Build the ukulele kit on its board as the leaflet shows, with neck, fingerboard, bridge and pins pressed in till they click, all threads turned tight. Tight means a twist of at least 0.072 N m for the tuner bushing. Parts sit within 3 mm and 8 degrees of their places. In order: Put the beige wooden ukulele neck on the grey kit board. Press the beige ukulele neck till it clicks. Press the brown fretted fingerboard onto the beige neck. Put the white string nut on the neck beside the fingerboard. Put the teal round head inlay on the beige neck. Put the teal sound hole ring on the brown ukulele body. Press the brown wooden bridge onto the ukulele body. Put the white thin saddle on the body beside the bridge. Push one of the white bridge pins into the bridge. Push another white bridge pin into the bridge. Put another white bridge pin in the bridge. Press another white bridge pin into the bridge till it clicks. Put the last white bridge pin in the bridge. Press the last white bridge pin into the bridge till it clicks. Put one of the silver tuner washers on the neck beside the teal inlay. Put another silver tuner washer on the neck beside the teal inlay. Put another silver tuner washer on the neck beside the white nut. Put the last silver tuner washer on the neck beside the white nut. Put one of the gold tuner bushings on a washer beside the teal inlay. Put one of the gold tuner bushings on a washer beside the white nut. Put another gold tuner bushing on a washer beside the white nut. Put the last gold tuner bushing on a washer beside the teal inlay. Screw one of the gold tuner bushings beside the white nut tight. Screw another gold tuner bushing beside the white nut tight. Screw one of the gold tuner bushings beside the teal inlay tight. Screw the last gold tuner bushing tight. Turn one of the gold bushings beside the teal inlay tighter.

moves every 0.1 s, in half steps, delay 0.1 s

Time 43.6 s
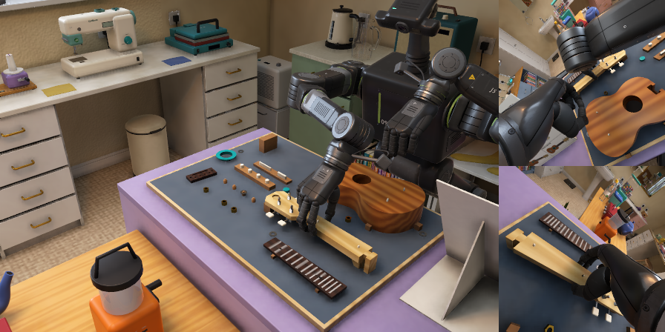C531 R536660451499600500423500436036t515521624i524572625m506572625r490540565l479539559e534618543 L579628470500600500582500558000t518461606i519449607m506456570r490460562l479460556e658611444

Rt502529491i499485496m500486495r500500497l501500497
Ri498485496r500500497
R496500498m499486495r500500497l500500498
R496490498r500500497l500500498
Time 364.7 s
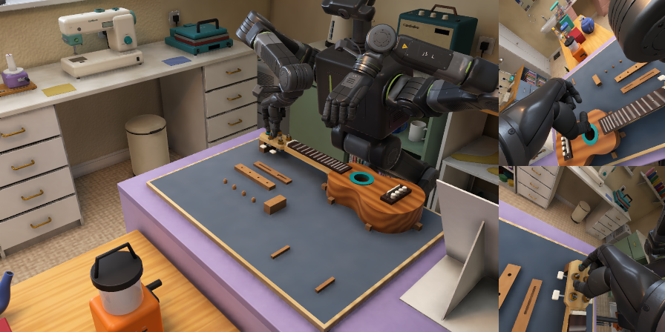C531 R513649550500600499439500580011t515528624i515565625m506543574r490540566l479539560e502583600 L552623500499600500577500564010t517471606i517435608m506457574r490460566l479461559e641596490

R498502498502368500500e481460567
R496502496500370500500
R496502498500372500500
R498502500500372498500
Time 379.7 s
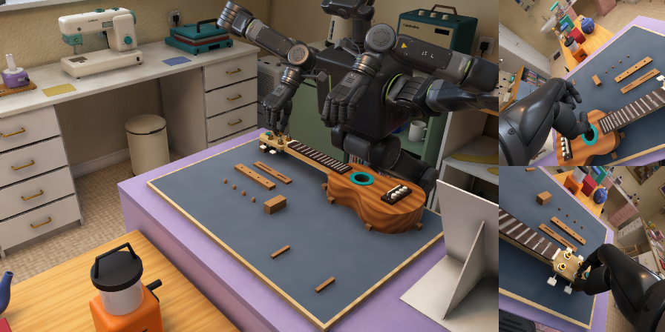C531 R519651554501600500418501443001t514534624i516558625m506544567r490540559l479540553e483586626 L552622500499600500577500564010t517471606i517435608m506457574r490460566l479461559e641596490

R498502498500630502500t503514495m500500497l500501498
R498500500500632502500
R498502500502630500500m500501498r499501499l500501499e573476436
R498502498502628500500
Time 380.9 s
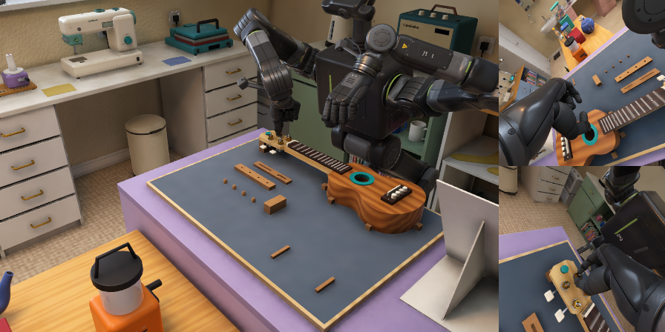C531 R520651555499600501552500586002t514534624i516557625m507545563r490543556l478542551e496588602 L552623500499600500577500564010t517471606i517435608m506457574r490460566l479461559e641596490

R496500498498630500500e443492591
R498500500498630500500
R498500500498630498500e470460614
R496500500498630498500
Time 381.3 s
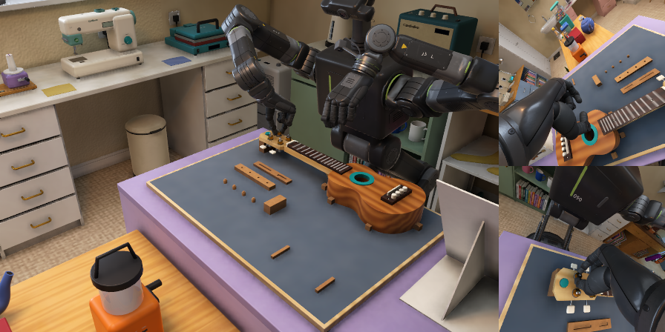C531 R519651554499600501599501516002t514534624i516557625m507545563r490543556l478542551e487586618 L552623500499600500577500564010t517471606i517435608m506457574r490460566l479461559e641596490

R496502500498632500500t504515495i502487495e502442620
R496502500498622500500e506454610
R496502500496606500500e507466596
R498500500496584500500e512472573
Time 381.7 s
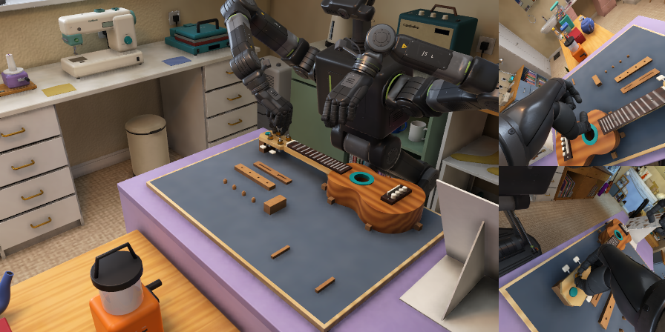C531 R519651554500600501579501439001t515535624i516558625m507545563r490543556l478542551e487578636 L552622500499600500577500564010t517471606i517435608m506457574r490460566l479461559e641596490

R498500498496562500500
R498500498498538500500t502507498i501493498
R498498498t499500500i500500501
R500498498t499499500i500501500
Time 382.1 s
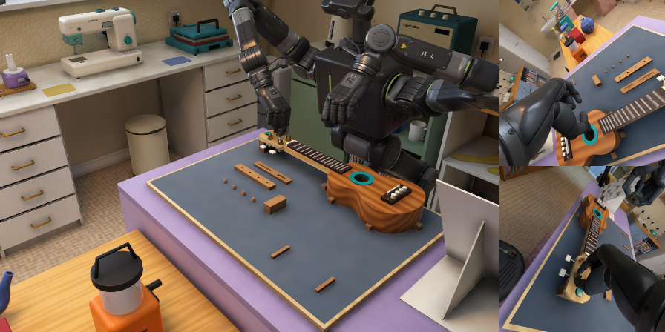C531 R519651554500600500557500418003t515534624i516559626m507545563r490543556l478542551e490574641 L552623500499600500577500564010t517471606i517435608m506457574r490460566l479461559e641596490

R498496498t500499500i500501500
R498494500500490500500t500501499i500499499
R500492500500472500500t500501500i500500499
R500494500500448500500t500496500i499506499m500500502r500499501l500499501
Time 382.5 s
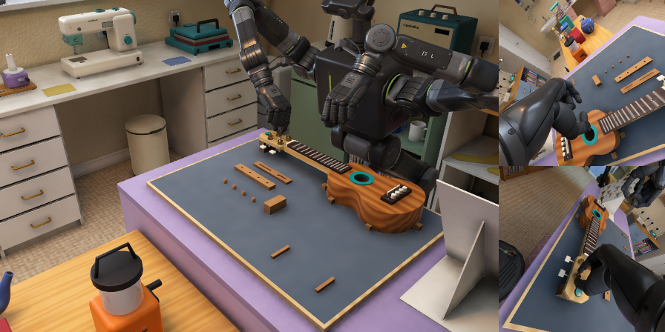C531 R519649555500600500563500422003t514534624i516559625m507545563r490543556l478542551e488576641 L552622500499600500577500564010t517471606i517435608m506457574r490460566l479461559e641596490

R500496500500424500500r500499502
R498498500500404500500i499505500m500499507r500498506l501498505
R498500498500386500500m500499504r500499504l501499504
R498502498500376500500t501499500m500499507r500499506l501498504
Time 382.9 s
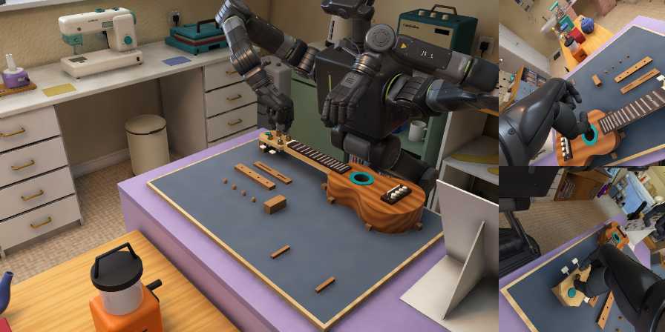C531 R520648555500600499596500472010t514529624i515566625m507544568r490541560l479540555e481588631 L551623500499600500577500564010t517471606i517435608m506457574r490460566l479461559e641596490

R500502498502370500500m500500505r500499505l500499504
R500502498502368500500m499500505l500500504
R498502498502368502500e541510406
R498504498502370502500r500500501
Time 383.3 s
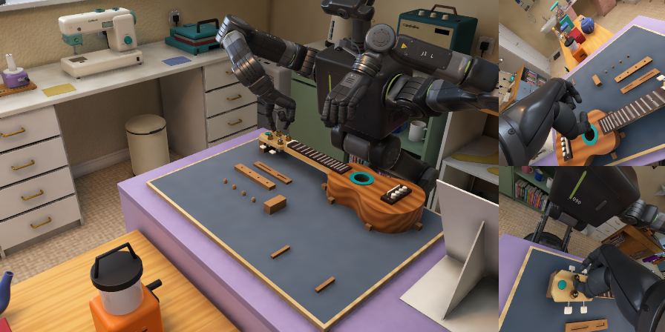C531 R520648555501600499583500556010t515529624i515566625m506543574r490540565l478539559e484596611 L552623500499600500577500564010t517471606i517435608m506457574r490460566l479461559e641596490

R498504498502370502500m500500501
R498504498500370502500e557466449
R496502498500372502500e573426470
R496500500500368502500e580404490
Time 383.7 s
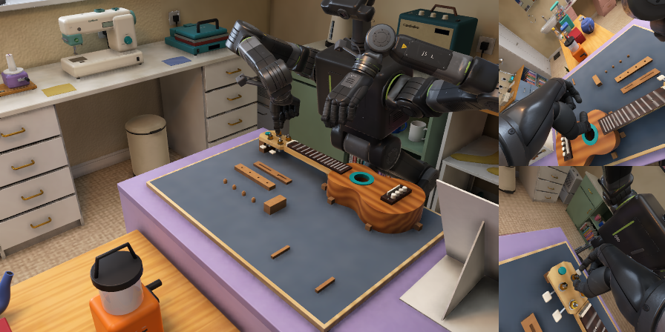C531 R520648555501600499511501599010t515529624i515566625m506543574r490540566l478539560e495592599 L552622500499600500577500564010t517471606i517435608m506457574r490460566l479461559e641596490

R496502500500370502500e564418505
R496502498500368502500e547428524
R496502498500372502500e534432538
R496502498500370500500e513446551
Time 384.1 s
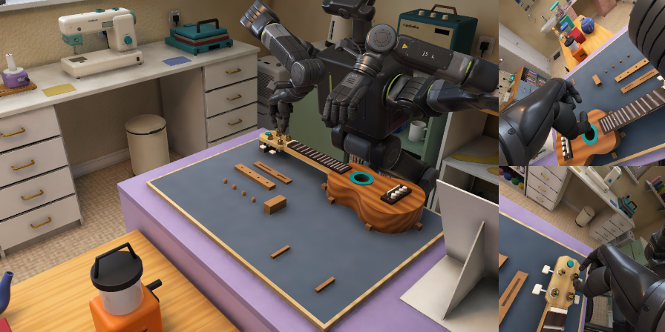C531 R519649555500600500439500579010t515529624i515566625m506543574r490540566l478539560e503582600 L552623500499600500577500564010t517471606i517435608m506457574r490460566l479461559e641596490

R496502498500370500500
R496504498502368500500
R496502498500372500500
R498502498500370500500
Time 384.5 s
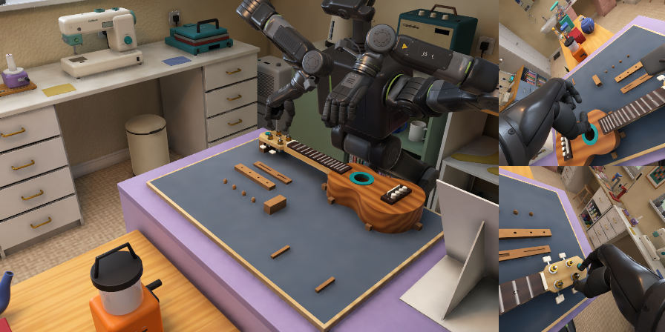C531 R519649555500600500400500493010t515529624i515566625m506543574r490540566l478539560e497577614 L552623500499600500577500564010t517471606i517435608m506457574r490460566l479461559e641596490

R498502498500372500500
R498504498500378500500
R498508498500396498500
R498514498500416498500e456542570
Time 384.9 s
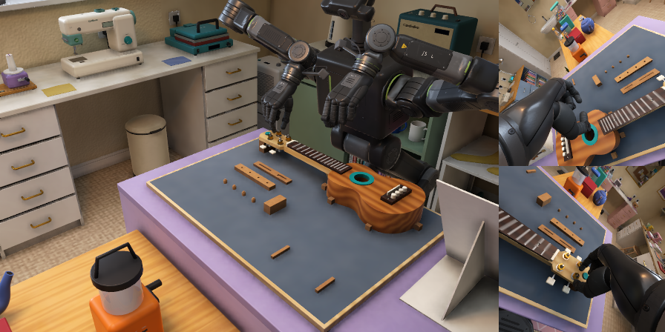C531 R519649555499600500430500428010t515529624i515566625m506543574r490540566l478539560e485583627 L552623500499600500577500564010t517471606i517435608m506457574r490460566l479461559e641596490

R498516498500438498500
R498512498500460500500t500504500i501496500
R498508498500480498500
Ri500496500
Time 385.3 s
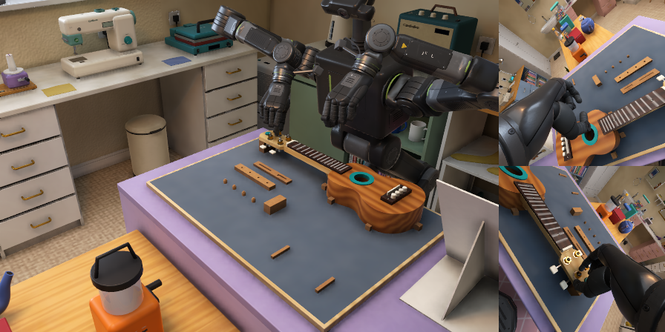C531 R519651555499600500464500407006t515531624i516563625m506543574r490540566l478539560e477592638 L552623500499600500577500564010t517471606i517435608m506457574r490460566l479461559e641596490

R498502498500502498500t500503500i500496500
Rt500503500i500496500
Ri500498500
Rt500503500i500501500
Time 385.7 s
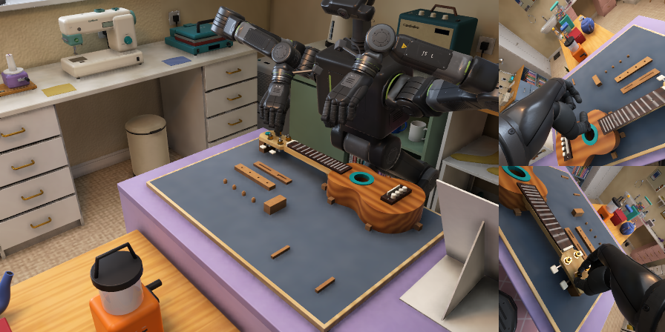C531 R519651555500600500463500407002t515535624i516561626m506543574r490540566l478539560e477592638 L552623500499600500577500564010t517471606i517435608m506457574r490460566l479461559e641596490

Rt500502500i501496499
Rt500507498i501490497m500500498r500500498l501500498
R498504498500504500500t501512496i502485495m500500497r500500497
R498504498500520500500i502485495m500500497l501500497
R498502498500540500500t501513495m500500497r500500497
R500502498500566500500m500500497r500500497l500500498
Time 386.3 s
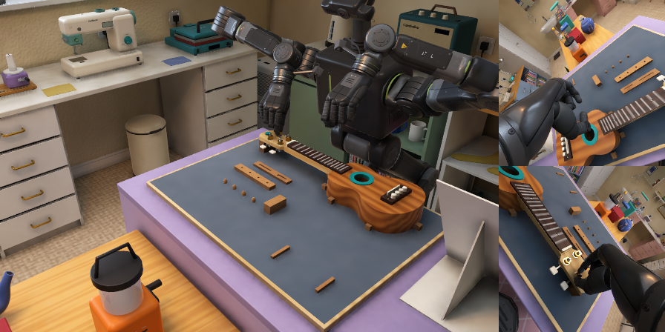C531 R519651555500600500452500412001t515536624i516559625m506544571r490540563l479539557e478591635 L552623500499600500577500564010t517471606i517435608m506457574r490460566l479461559e641596490

R500504498500586500500m500500497r500500497l500500498e556442427
R500502498500606500500m500500497r500500497l500500498
R498502498502620500500e581444404
R498502498502628500500m500500497r500501497l500501498
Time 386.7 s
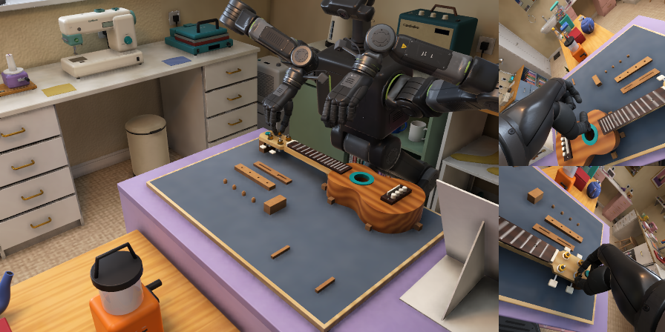C531 R519651555501600500408500462001t515536624i516559625m506544568r490540559l479539554e490582619 L552623500499600500577500564010t517471606i517435608m506457574r490460566l479461559e641596490

R498502498502628500500
R498504498500630500500t502513496m500500497l500501498e564488425
R498504498500628500500
R498502498500630500500m500501498r499501499l500501499
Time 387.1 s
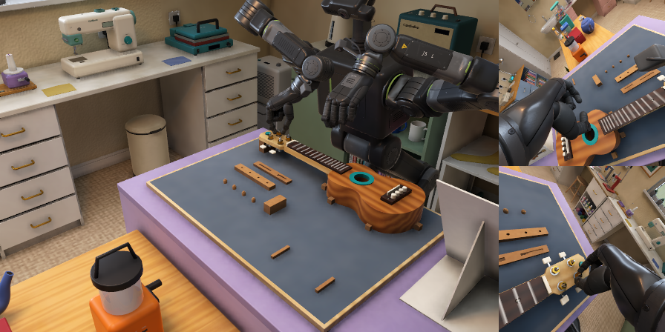C531 R519651555500600499411500546001t515535624i516559625m506544565r490541557l478541552e501580604 L552622500499600500577500564010t517471606i517435608m506457574r490460566l479461559e641596490

R498502498500630500500e508530462
R496504498500630500500
R496504498500630500500t503513496m500500499r500502499l500501499
R496502498500630500500
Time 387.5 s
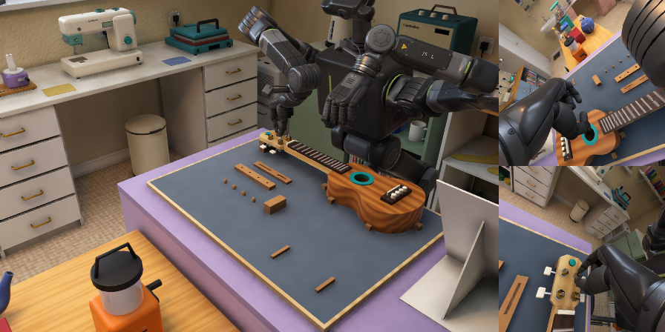C531 R519651555499600500468500595001t514535624i516559625m506545564r490542557l478541552e502585598 L552623500499600500577500564010t517471606i517435608m506457574r490460566l479461559e641596490

R496504498500628498500e475498527
R494504498498628498500
R494504498498628500500
R496504500498630500500e444492583
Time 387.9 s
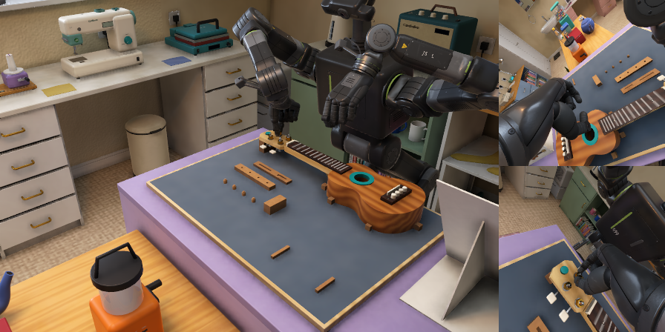C531 R519651555499600500560500580001t515536624i516559625m506545563r490543556l478542551e495587603 L552623500499600500577500564010t517471606i517435608m506457574r490460566l479461559e641596490

R496504500498630498500e435500600
R496502500498630498500
R496502500498630498500
R496502500498630500500
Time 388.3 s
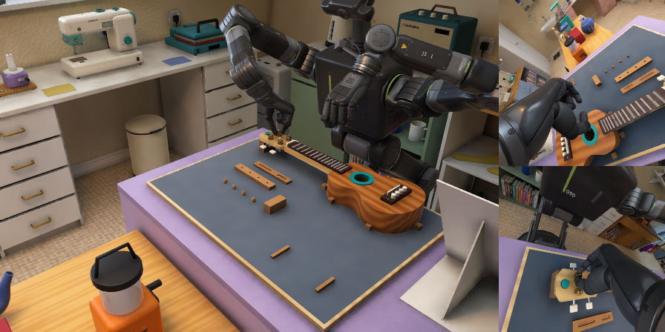C531 R519651555499600501599500516001t515536624i516559625m506545563r490543556l478542551e487588616 L551623500499600500577500564010t517471606i517435608m506457574r490460566l479461559e641596490

R496504502498628500500e508442618
R496504502498614500500e511454604
R496504502496596500500e512466585
R498502500496572500500e515470563
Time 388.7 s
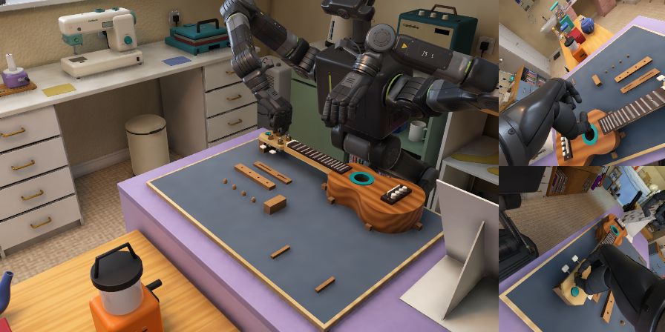C531 R519651555500600501574501433001t515536624i516559625m506545563r490543556l478542551e486579638 L552622500499600500577500564010t517471606i517435608m506457574r490460566l479461559e641596490

R498502500498550500500t502510497i502489497e522468543
R498502500498528502500t500503499i500496499
R498500500t500499500i500501500
R498498500t500498500
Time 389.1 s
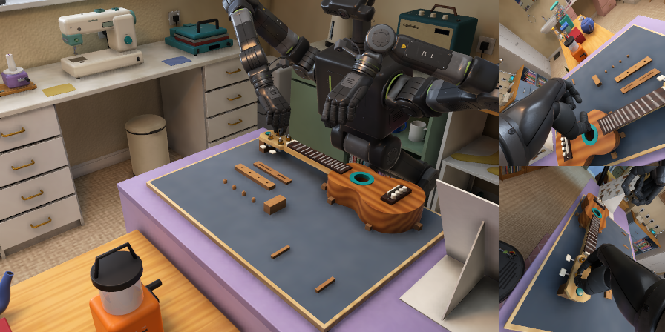C531 R519651555500600500556500417002t515535624i515560626m506545563r490543556l478542551e489575642 L552623500499600500577500564010t517471606i517435608m506457574r490460566l479461559e641596490

R498496500500496500500t500501500i500499500
R500494498500480500500t500500499i500499500
R500492496500460500500t500497500i500502499
R500494496500434500500t500495500i500504499
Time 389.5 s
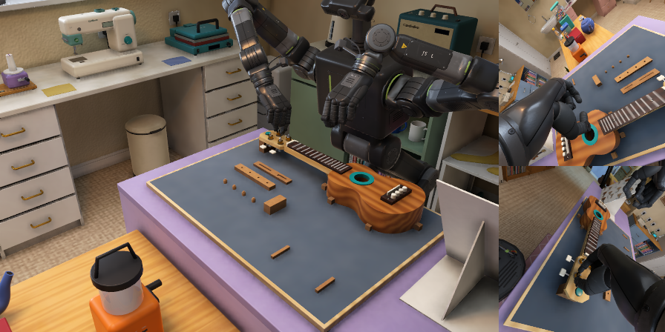C531 R519650555500600500566500425003t515534623i516561626m506545563r490543556l478542551e486578641 L552622500499600500577500564010t517471606i517435608m506457574r490460566l479461559e641596490

R498496498500414500500m500500502r500499502l500499501
R498500498502392500500t500497500m500497504r500498505l501498505
R498500498502378500500m500499507r500499504l500499503
R500502498502372500500m500500504r500498506l501498505
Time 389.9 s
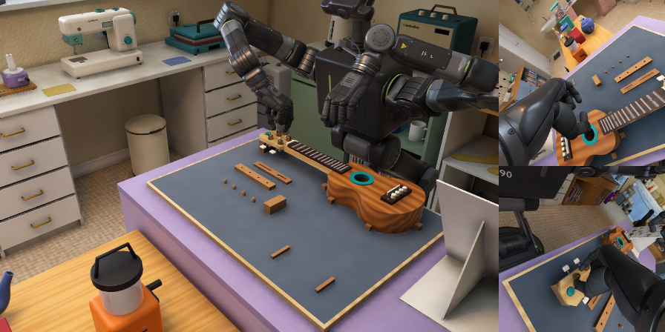C531 R519649555499600500599501483009t515530624i515566625m507543567r490542560l478541554e480591628 L551623500499600500577500564010t517471606i517435608m506457574r490460566l479461559e641596490

R500502498500372500500m500500503r500499505l500500503
R500504498502370500500t500499501m500500502
R498504498502372500500m500500502r500500502l500500502e541510412
R498504498502368502500m500500502r500500502
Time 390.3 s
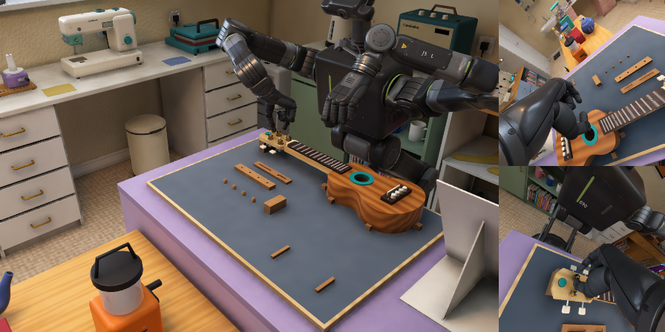C531 R520649555500600499577500564010t515529624i515566625m507543570r490541565l478540557e485598609 L552623500499600500577500564010t517471606i517435608m506457574r490460566l479461559e641596490

R498502498500368502500m500500502e557470441
R498502498500370502500m500500502l501500501e570436458
R496500498500370502500m500500502e581406480
R496502498502370502500l501499501e574410496
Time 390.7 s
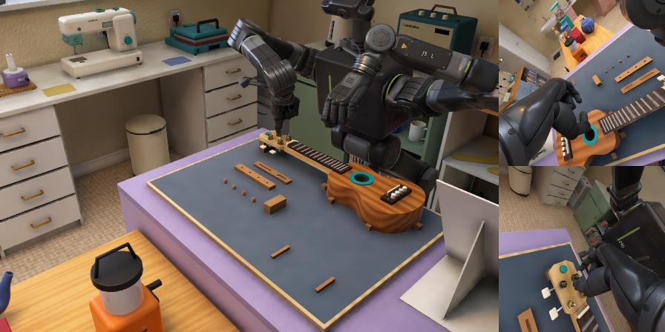C531 R520649555501600499501501600010t515529625i515566625m507543572r490541566l479540559e497590599 L552623500499600500577500564010t517471606i517435608m506457574r490460566l479461559e641596490

R496502498500368502500m500501502e557422513
R496504498500370502500e542430530
R496502500500370500500
R496502500502370500500e489464555
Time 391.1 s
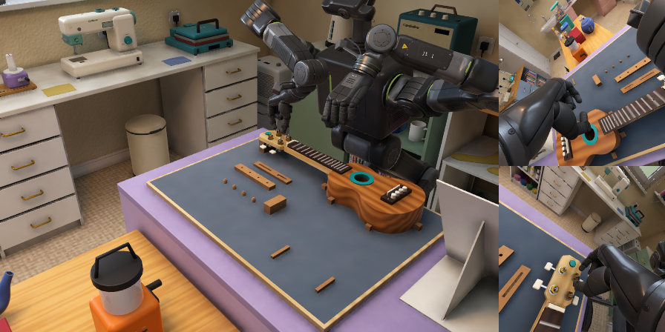C531 R519649555500600500431500572011t515529625i515566625m507544574r490541566l479539560e504580601 L552623500499600500577500564010t517471606i517435608m506457574r490460566l479461559e641596490

R496502498500370500500
R496502498500372500500
R498502498500370500500
R498502498500370500500
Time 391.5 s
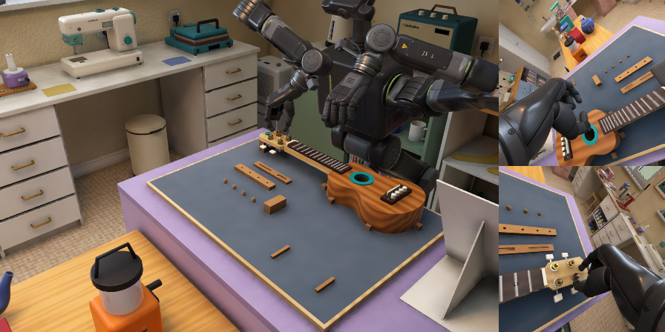C531 R519649555500600500402500482011t515529625i515566625m507544574r490541566l479539560e494579616 L552623500499600500577500564010t517471606i517435608m506457574r490460566l479461559e641596490

R498502498500374500500
R498506498500388498500
R498512498500406498500
R498516498500428498500
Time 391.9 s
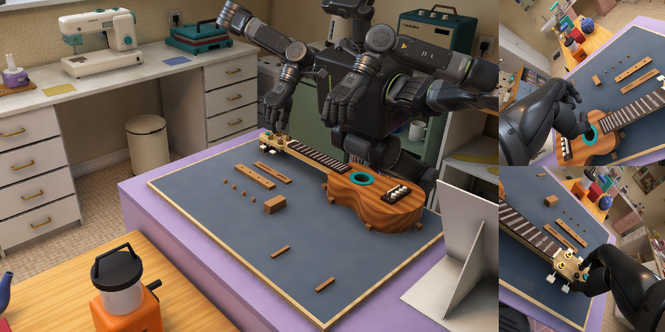C531 R519650555500600500442500419011t515529625i515566625m507544574r490541566l479539560e480589632 L551623500499600500577500564010t517471606i517435608m506457574r490460566l479461559e641596490

R498514498498450500500t500504500i500498500
R498510498498470500500t500506500i500496500
R498506498500486498500t500506500i500496500
R498502498502498498500t500505500i500496500
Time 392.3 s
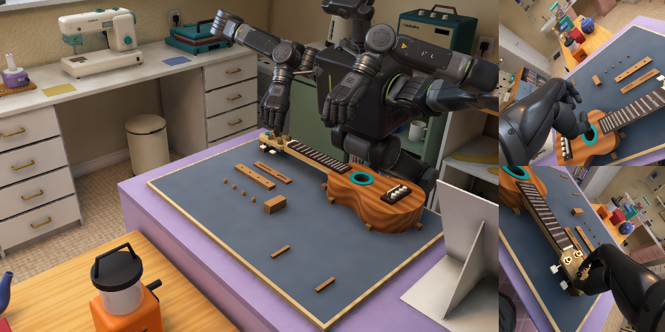C531 R519651555499600500464499407004t515534625i515563625m507544574r490541566l479539560e476595638 L552623500499600500577500564010t517471606i517435608m506457574r490460566l479461559e641596490

R498502498t500505500i500496500
R498502498500504500500t500500499i500496500
Rt500504498i500497499e508482504
Rt501510496i501493497m500500498r500500498l500501498
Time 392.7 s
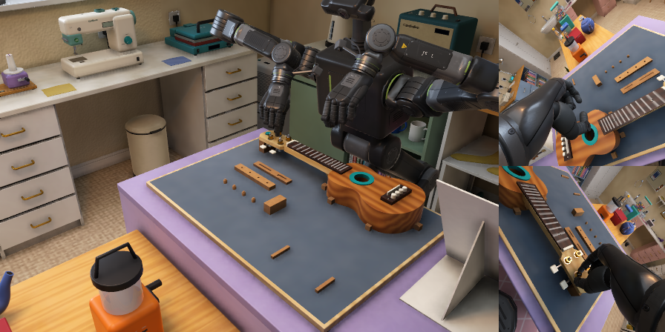C531 R519651555500600500462500407002t515534624i515560626m507544574r490541566l479539560e476594637 L552623500499600500577500564010t517471606i517435608m506457574r490460566l479461559e641596490

Rt501516495i502488495m500500497r500500497l500500497
Ri502487495
R498502498500510500500m500500497r500500497l501500497
R498500498500528500500m500500497r500500497
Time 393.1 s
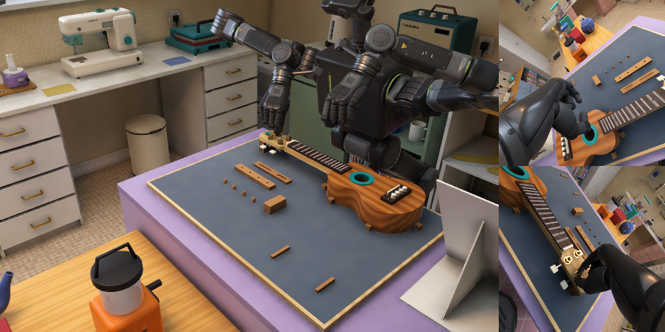C531 R519651555500600500461500408000t515536624i516560625m507544571r490540563l479539556e477593637 L552623500499600500577500564010t517471606i517435608m506457574r490460566l479461559e641596490

R498500498500552500500i502488496m500500497l501501498
R498500498500576500500t502514495m500500497r500500497l500500498
R498500498500598500500e562438419
R500502498500616500500m500500497r500501497l500500498
